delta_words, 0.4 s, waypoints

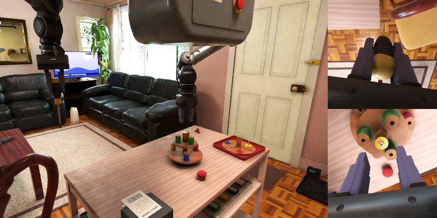R 111 310 936, 0 100 0, 92 0 40, 41. L -384 128 715, -1 100 0, -85 0 -53, 27. Base. Camera 1330, 0 27 96, 100 -1 0

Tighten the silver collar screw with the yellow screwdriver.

R right 0 tipaway 0 L right 0 close 9 B498491500
